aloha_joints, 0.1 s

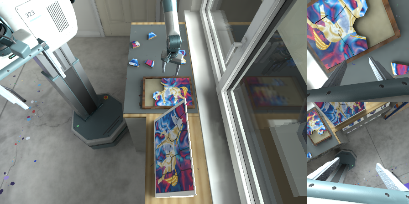R joints 130 50 -99 118 -57 98 -112, 458 -252 561, 0 0 -100, 0 -100 0, 128. L joints 77 56 -110 98 -103 61 -27, 551 389 68, 0 0 -100, -96 -28 0, 78. Torso joints 934. Base. Camera 905 -302 1004, -29 40 -87, 81 58 0
[1.347, 0.982, -1.924, 1.718, -1.804, 1.060, -0.464, 0.61, 2.276, 0.876, -1.729, 2.054, -0.995, 1.706, -1.959, 1.00, 0.934, 0.000, 0.000, 0.000]

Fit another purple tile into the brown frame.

[1.355, 1.116, -1.924, 1.668, -1.743, 1.037, -0.762, 0.67, 2.275, 0.875, -1.730, 2.052, -0.996, 1.706, -1.961, 1.00, 0.934, 0.000, 0.000, 0.000]
